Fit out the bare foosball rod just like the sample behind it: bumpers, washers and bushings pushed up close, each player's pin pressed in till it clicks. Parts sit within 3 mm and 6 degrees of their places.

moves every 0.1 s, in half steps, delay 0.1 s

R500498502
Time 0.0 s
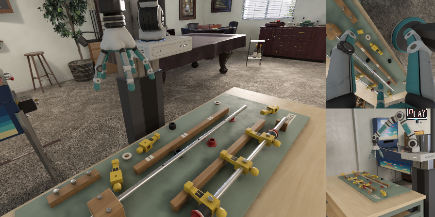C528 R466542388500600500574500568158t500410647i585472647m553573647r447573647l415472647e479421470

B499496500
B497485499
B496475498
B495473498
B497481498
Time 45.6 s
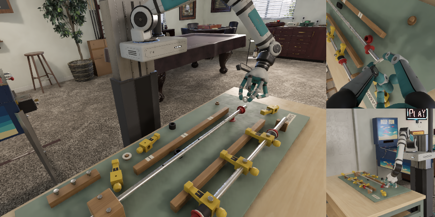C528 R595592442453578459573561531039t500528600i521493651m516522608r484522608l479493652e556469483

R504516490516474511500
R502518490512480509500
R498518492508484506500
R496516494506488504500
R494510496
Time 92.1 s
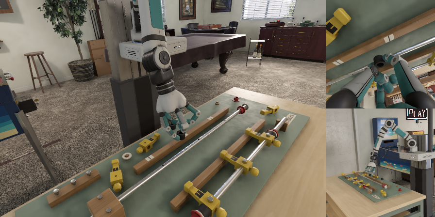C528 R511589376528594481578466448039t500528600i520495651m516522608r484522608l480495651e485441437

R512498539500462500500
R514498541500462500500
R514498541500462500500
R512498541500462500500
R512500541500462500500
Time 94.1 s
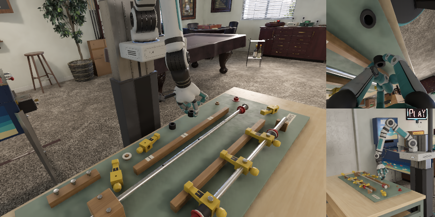C528 R526592419523594525565466568039t500528599i520495651m516522608r484522608l480495651e497440441

R512506539500462498500
R514504539500462500500
R514504539500464500500
R514506539500464500500
R512504539500466500500
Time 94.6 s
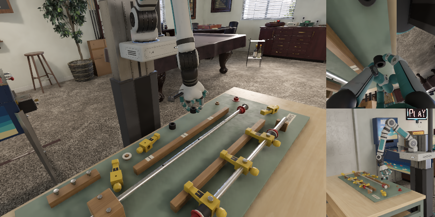C528 R529594429514594532538465586039t500528600i520495651m516522608r484522608l480495651e504441443

R511504533500470500500
R507502526500476500500
R505502518500484500500
R503500512500490498500
hold
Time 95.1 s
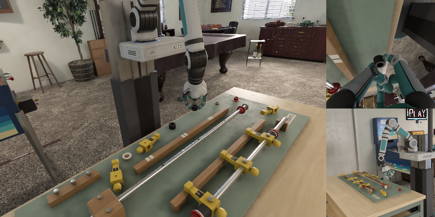C528 R532595437505594534515466593039t500528599i520495651m516522608r484522608l480495651e509441446

R498498502500498500500
hold
hold
hold
hold
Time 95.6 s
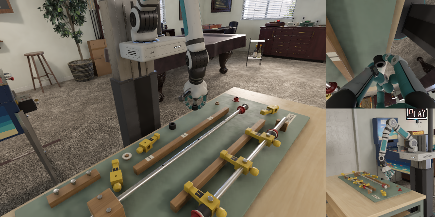C528 R532596438505594534513466593039t500528599i520495651m516522608r484522608l480495651e510441446

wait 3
R496500500
hold
hold
R498498500
hold
hold
R498504500
R500510500502500498500
R500518500504500498500
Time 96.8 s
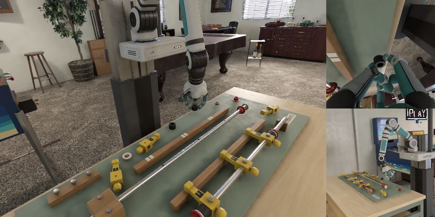C528 R532596437505594534513466593039t500528599i520495651m516522608r484522608l480495651e510442446

R498522498504500498500
R498522498502500498500
R498518500
R498510502
R498504500
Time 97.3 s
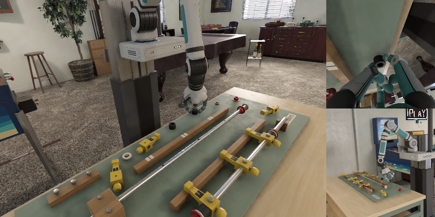C528 R532602437506593537512463592039t500528600i520495651m516522608r484522608l480495651e511447441

hold
hold
hold
R500500502i506498500l494497500
hold
Ri506497500l494497500
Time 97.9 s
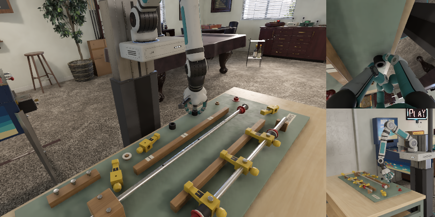C528 R532602437506593536512463592039t500528599i520494651m516522608r484522608l479495651e512447441

R498498500i506497500l496498499
Ri506498499l496498499
Ri505498499l496498499
Ri503499499l498499499
Ri500500498l499500498
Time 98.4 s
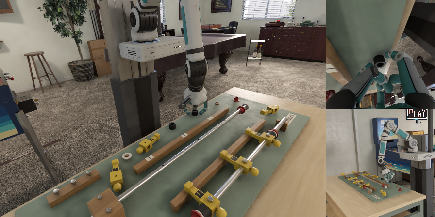C528 R532602437506593536512463592039t500528600i529491650m516522608r484522608l472491650e512447441

Rl501500498
Ri498500498l501500498
Ri498500498l501500498
hold
R498498500502500500500
R498498500506500498500
R498500500510500498500
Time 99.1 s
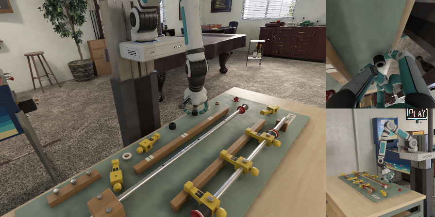C528 R532602437506593537512462592039t500528600i527491647m516522608r484522608l473491646e512447441

R498500498518500497500
R496500498524500497500
R496500496528500497500
R496502496530500495500
R496502496532500495500
